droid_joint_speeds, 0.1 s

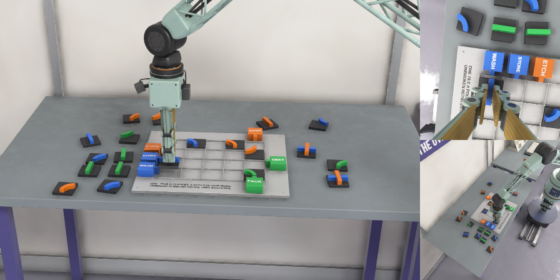R joints 26 56 76 0 48 -26, 882 -411 77, 0 0 -100, 0 -100 0, 11. Torso joints 164. Base. Camera 645 1169 926, 7 -89 -45, -100 -8 0

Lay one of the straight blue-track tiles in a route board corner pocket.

[0.00, 0.05, 0.05, 0.00, -0.11, 0.00, 1.00, 0.000, 0.000, 0.000, 0.00]
